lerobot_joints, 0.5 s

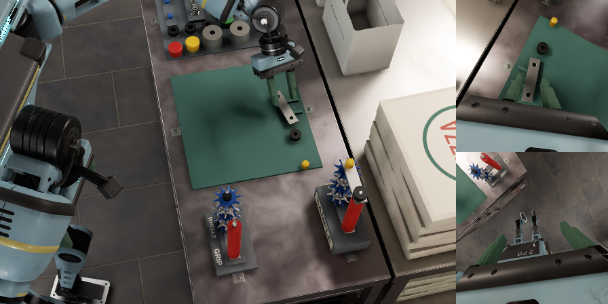R joints 140 33 -71 104 128 -115 84, 336 -145 403, 0 0 -100, 0 -100 0, 110. L joints 109 58 -107 72 -57 53 -53, 602 395 43, 31 -44 -84, -80 -60 1, 36. Torso joints 467. Base. Camera 659 -548 1334, -10 51 -86, 98 21 0
{"right_j1.pos": 140.3, "right_j2.pos": 33.4, "right_j3.pos": -71.0, "right_j4.pos": 104.2, "right_j5.pos": 128.2, "right_j6.pos": -115.0, "right_j7.pos": 84.3, "right_grip.pos": 100, "left_j1.pos": 109.5, "left_j2.pos": 58.4, "left_j3.pos": -106.9, "left_j4.pos": 71.6, "left_j5.pos": -57.5, "left_j6.pos": 52.8, "left_j7.pos": -52.9, "left_grip.pos": 32, "t1.pos": 467.5, "forward.pos": 0.0, "left.pos": 0.0, "turn_left.pos": 0.0}

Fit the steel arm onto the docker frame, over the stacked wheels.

{"right_j1.pos": 140.5, "right_j2.pos": 33.4, "right_j3.pos": -70.9, "right_j4.pos": 104.1, "right_j5.pos": 128.4, "right_j6.pos": -115.1, "right_j7.pos": 84.4, "right_grip.pos": 100, "left_j1.pos": 109.0, "left_j2.pos": 57.6, "left_j3.pos": -109.2, "left_j4.pos": 70.9, "left_j5.pos": -55.7, "left_j6.pos": 50.4, "left_j7.pos": -54.4, "left_grip.pos": 32, "t1.pos": 466.7, "forward.pos": 0.0, "left.pos": 0.0, "turn_left.pos": 0.0}
